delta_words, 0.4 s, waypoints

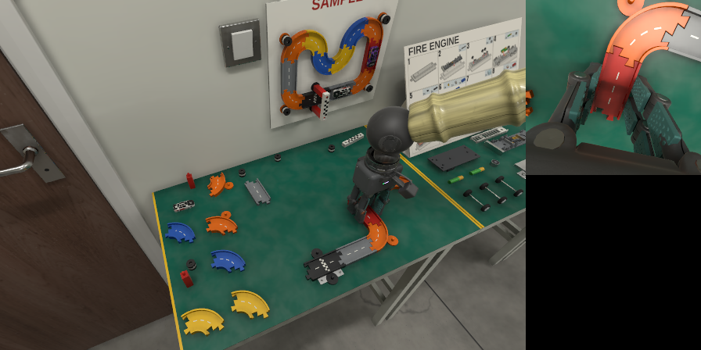R 219 560 417, 0 100 -1, -92 0 -39, 40. Base. Camera 583, -4 72 69, 100 5 0

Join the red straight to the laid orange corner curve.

R down 2 tipaway 0 open 15 B500500500
